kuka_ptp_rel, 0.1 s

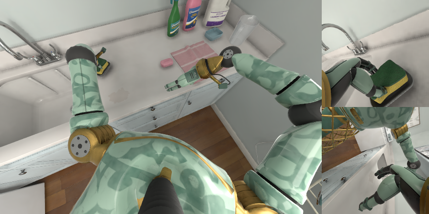R joints 114 18 68 82 -22 -55 -105, 382 54 180, 26 35 -90, -73 69 6, 76, tips 13 -5 104, 18 84 105, 3 84 105. L joints 112 32 -31 63 136 9 -79, 426 570 53, 31 8 -95, -2 -100 -9, 44, tips 13 -11 105, 18 -68 105, 4 -68 105. Torso joints 761. Camera 113 26 563, 36 14 -92, 36 -93 0

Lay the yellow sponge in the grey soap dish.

R: PTP_REL {A1 -0.35, A2 0.02, A3 -0.16, A4 0.20, A5 -0.16, A6 0.40, A7 -0.20}
R: GRIP(76.9)
L: PTP_REL {A1 -1.01, A2 0.22, A3 0.59, A4 -0.62, A5 -1.63, A6 -0.06, A7 1.84}
L: GRIP(28.9)
L: SET_thumb({thumb_x 0.0, thumb_y 0.4, thumb_z 0.9})
L: SET_index({index_x 0.0, index_y -1.0, index_z 1.2})
SET_torso({t1 2.9})
